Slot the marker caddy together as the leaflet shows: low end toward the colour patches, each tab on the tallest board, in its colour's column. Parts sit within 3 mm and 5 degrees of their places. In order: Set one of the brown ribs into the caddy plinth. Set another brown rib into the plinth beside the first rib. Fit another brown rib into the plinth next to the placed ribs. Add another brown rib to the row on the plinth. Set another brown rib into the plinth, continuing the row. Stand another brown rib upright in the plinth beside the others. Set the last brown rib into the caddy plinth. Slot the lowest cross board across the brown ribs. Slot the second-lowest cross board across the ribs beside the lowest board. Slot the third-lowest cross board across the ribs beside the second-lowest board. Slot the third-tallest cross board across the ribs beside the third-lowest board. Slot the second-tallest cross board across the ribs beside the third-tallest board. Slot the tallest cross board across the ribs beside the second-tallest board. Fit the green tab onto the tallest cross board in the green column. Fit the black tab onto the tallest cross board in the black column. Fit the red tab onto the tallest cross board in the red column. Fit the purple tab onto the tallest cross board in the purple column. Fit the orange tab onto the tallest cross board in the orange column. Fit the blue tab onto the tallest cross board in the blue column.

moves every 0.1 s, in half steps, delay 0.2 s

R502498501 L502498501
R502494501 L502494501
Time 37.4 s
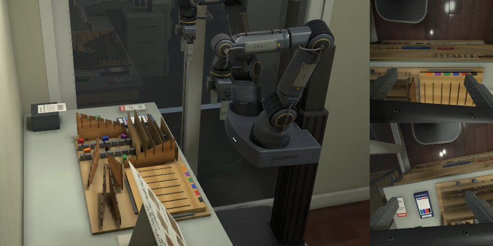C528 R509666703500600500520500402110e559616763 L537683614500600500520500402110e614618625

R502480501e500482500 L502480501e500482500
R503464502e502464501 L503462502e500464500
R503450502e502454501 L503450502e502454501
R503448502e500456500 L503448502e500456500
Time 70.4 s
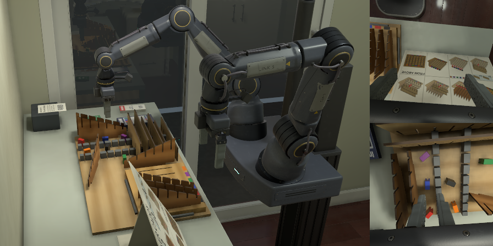C528 R433713659501600499529499404017e503621676 L523664511500600500528500404110e598599537

R491506518
R499502504
hold
hold
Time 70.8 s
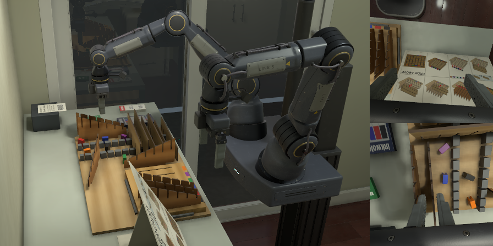C528 R428714666500600499529499404017e499626679 L523664512500600500528500404110e598599537

hold
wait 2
R502498497
hold
R503498500
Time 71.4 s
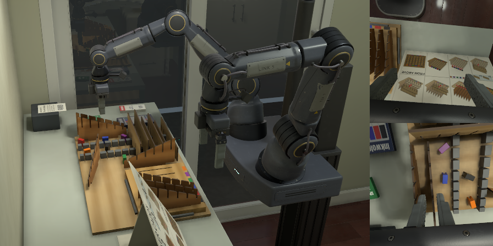C528 R428714666500600500529500404017e499626678 L523664512500600500528500404110e598599537

hold
R502502501
R502514501
R502532501
R503558500
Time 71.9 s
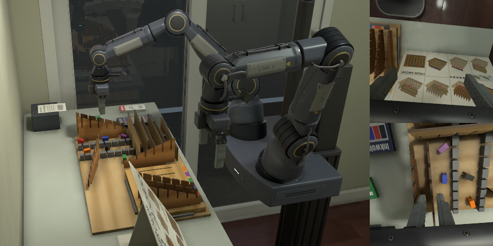C528 R428715666500600500529500404017e499626678 L523664512500600500528500404110e598599537

R503574500
R503564500
R503540500502500501500
R503518500
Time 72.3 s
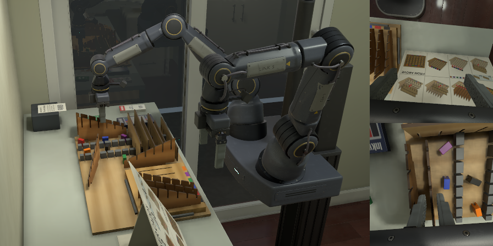C528 R428728666501600500529499404017e495632678 L523664512500600500528500404110e598599537

R503504500
hold
R502498501500500500483
hold
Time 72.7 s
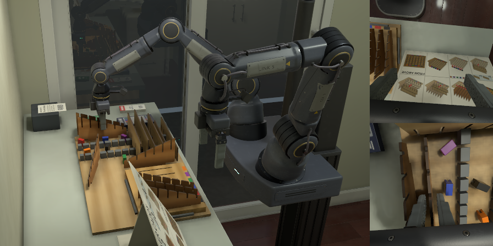C528 R428732666500600500529500404017e494633678 L523664512500600500528500404110e598599537

hold
hold
hold
hold
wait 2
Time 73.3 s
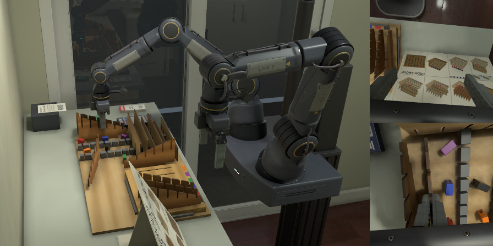C528 R428732666500600500529500404003e494633678 L523664512500600500528500404110e598599537

hold
R503484500
R503464500
R503434500
R503410500
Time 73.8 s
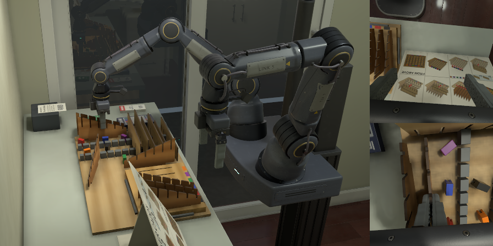C528 R428731666500600500529500404003e495632678 L523664512500600500528500404110e598599537

R502394497
R507396491
R524414470
R541442448499500502500
